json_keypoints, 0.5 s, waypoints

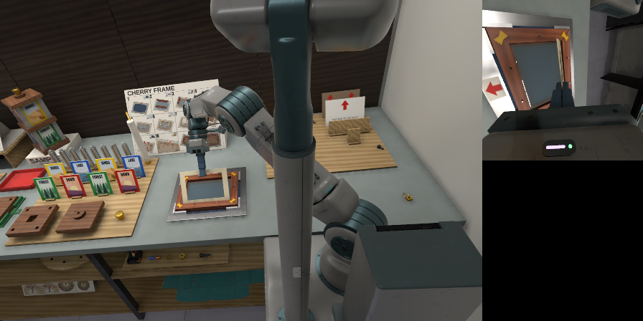R 395 421 108, -57 -2 -82, -82 -3 57, 1. Base. Camera -361 178 768, 77 10 -63, 3 -99 -13
{"arm": {"points": [463.0, 423.9, 206.1, 403.1, 421.6, 101.6, 386.1, 421.0, 113.5]}, "base": [0.0, 0.0, 0.000]}

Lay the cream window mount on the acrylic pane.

{"arm": {"points": [462.5, 423.1, 204.4, 406.7, 421.2, 97.0, 380.7, 420.5, 115.2]}}
